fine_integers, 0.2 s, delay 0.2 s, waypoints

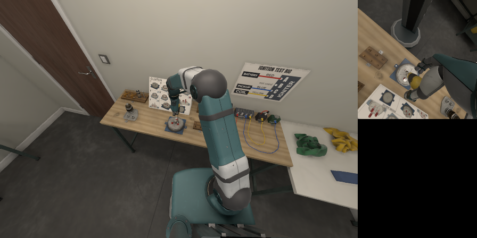R 587 190 278, 58 -16 -80, -77 21 -60, 67, tips 15 6 124, 24 87 125, 7 87 125. Base. Head 1 54. Camera 13 174 925, 59 1 -81, 2 -100 0
58709,19041,27754,-16101,21216,-7097,6666,1518,571,12437,2390,8747,12517,665,8728,12548,0,0,0,170,9425

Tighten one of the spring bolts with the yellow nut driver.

58686,18890,27843,-20084,16270,-5455,6700,1526,570,12436,2381,8756,12552,670,8734,12543,-15,0,2,148,9413
